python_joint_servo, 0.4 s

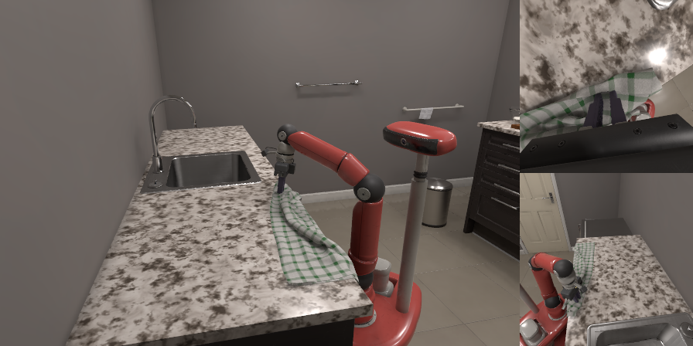R joints 119 -11 27 81 8 103 -19, 100 -312 925, 4 -11 -99, -95 -32 0, 14. Torso joints 183. Camera 1134 317 1415, -77 -54 -33, -57 82 -3
arm.servo_j([2.083, -0.199, 0.465, 1.410, 0.140, 1.794, -0.335])
arm.gripper.move(0.014)
torso.move(0.183)

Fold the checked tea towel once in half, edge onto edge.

arm.servo_j([2.046, -0.143, 0.508, 1.371, 0.118, 1.778, -0.330])
